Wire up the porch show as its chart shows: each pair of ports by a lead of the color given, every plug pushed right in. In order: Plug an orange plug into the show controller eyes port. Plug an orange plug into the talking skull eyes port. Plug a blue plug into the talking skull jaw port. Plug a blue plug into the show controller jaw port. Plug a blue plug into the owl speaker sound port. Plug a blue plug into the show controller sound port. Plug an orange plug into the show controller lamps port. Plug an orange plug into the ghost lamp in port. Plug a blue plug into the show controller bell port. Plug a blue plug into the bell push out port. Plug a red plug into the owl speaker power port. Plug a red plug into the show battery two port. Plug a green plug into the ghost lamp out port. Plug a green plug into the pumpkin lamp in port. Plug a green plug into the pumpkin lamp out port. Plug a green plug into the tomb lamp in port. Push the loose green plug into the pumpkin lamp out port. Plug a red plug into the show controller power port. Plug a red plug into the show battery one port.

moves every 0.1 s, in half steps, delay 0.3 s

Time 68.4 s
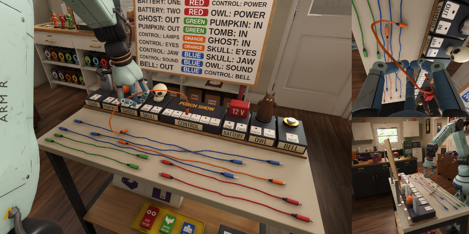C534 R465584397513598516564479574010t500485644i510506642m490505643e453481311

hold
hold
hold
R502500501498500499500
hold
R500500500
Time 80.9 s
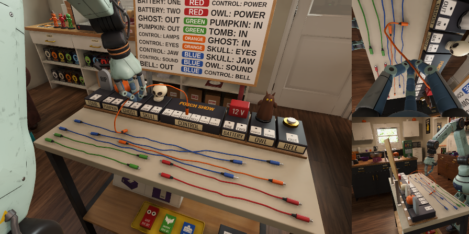C534 R466577395515598515569479570000t500495649i506505649m494505649e453479307

R508464536500538500500
R509472539500534500500
R509480534500528500500
R506488520500516500500
R503496508501506498500
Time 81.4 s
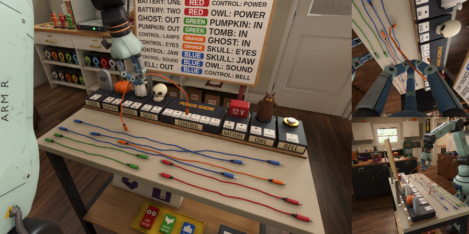C534 R468566403519598509588479542000t500495649i505505649m494505649e453482312

hold
hold
hold
hold
hold
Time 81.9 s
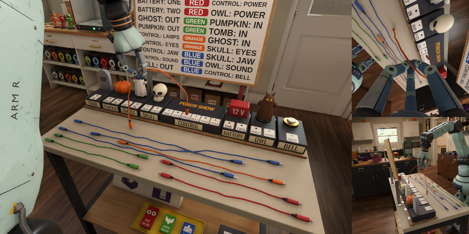C534 R469564406520598507592479532000t500495649i506505649m494505649e453484317

R498500499500502504500
R495498502499514517500
R494498504497528531500
R494500504496534538500
R492500503497536540500
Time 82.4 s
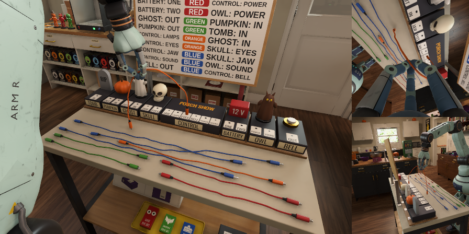C534 R468564406517598507593481531000t500495649i506505649m494505649e453484317

R490498502497536540500
R492500503497536540500
R492500503497534540500
R492500503496532538500
R497500503498520523500
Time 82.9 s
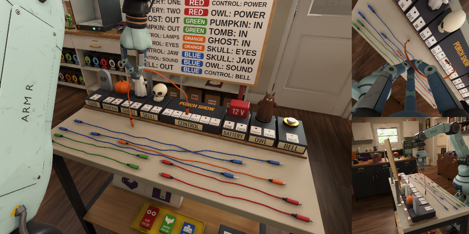C534 R465563407483599505599517499000t500495649i505505649m494505649e458487320

R500500500
hold
R498500499500500500500
R500500500
hold
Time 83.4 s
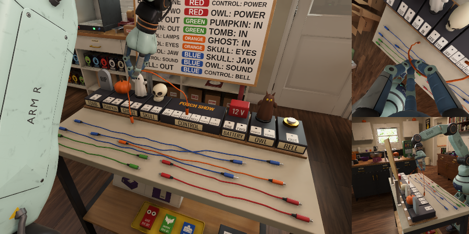C534 R463563408464593508591537480000t500495649i505505649m494505649e462488321

R497500501
R493500501
R490500502
R488502503
R488502503
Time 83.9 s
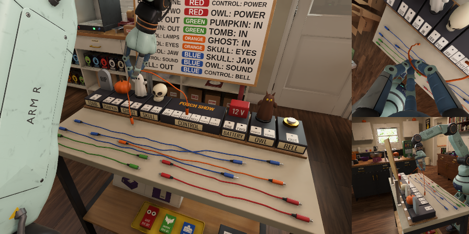C534 R463563408464593508591537480000t500496649i505505649m494505649e462488321

R489502504
R490500502
R490500502
R488500503
R488502503
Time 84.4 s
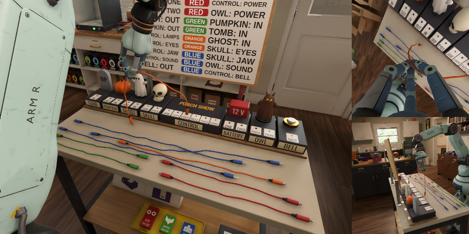C534 R460564409464593508591537480000t500496649i505505649m494505649e461488322

R489502504
R490500502
R490500502
R488500503
R488502503
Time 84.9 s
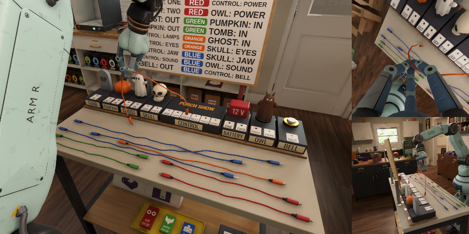C534 R457564410464593508591537480000t500496649i505505649m494505649e460488322

R488502503
R488500503
R490500502
R493500501
hold
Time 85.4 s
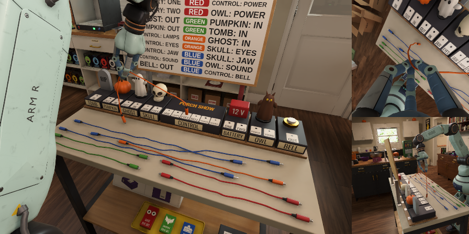C534 R454564411464593508591537480000t500496648i505505649m494505649e459488322

hold
hold
hold
hold
hold
